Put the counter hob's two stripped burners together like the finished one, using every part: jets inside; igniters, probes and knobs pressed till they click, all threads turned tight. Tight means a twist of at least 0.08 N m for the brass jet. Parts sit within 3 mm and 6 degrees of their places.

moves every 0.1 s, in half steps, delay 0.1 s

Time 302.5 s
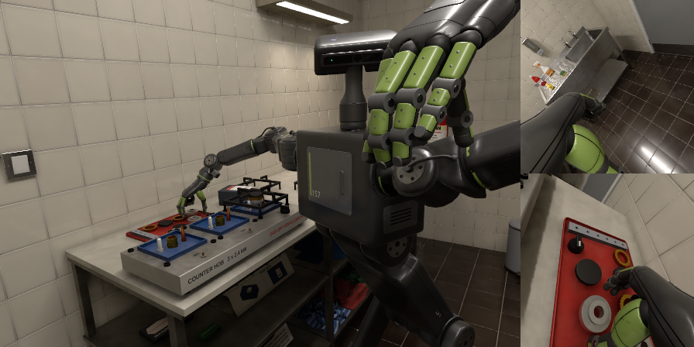C512 R424613588500600500408500461071t515504625i524590626m507589625r490540566l479539560e514541582 L539514327501600501588499548096t515512623i521394624m504394625r487393622l472396602e621509349

R499516497
R499508497501500498500
hold
hold
hold
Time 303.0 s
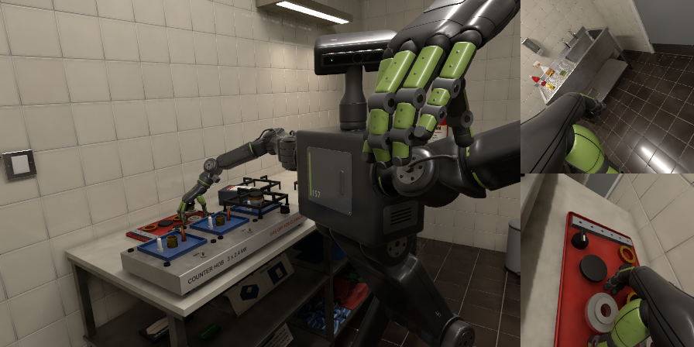C512 R424617587500600500408501461071t515504625i524590626m507589625r490540566l479539560e513542582 L539514327501600501588499548096t515512623i521394624m504394625r487393622l472396602e621509349

R500498500t500504500i500497500m500495500
hold
Rt500504500m500495500
Rt500504500i500497500m500495500
Rt500504500m500495500
Ri500497500m500495500
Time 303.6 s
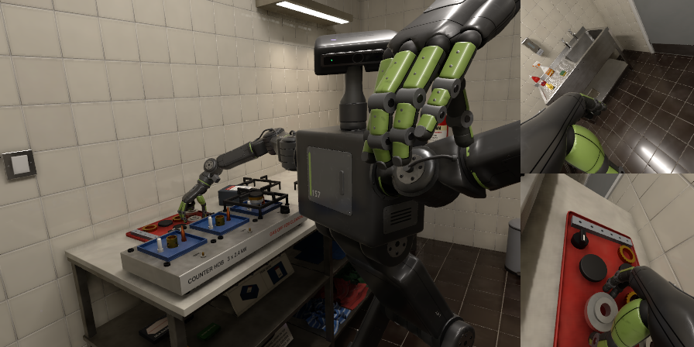C512 R424617588500600500408501461060t515509625i524586626m507582626r490540566l479539560e513542582 L539514327501600501588499548096t515512623i521394624m504394625r487393622l472396602e621509349

Rt500504500i500497500m500495500
Rt500504500i500497500m500495500
Rt500504500i500496500m500498500
Rt500499500i500496500m500500499
Ri500495500
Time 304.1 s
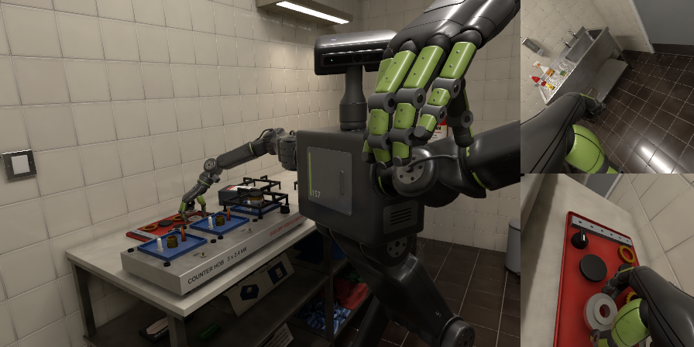C512 R424617588500600500408501461052t515512625i524580626m507578626r490540566l479539560e513542582 L539514327501600501588499548096t515512623i521394624m504394625r487393622l472396602e621509349

Ri500494500
Ri500494499
Rt501506499i500498499m500498500l500500499
Rt501515498i499496499m500495499r500501498l501501498
Rt502522497i499492499m500491498r500500497l501500497
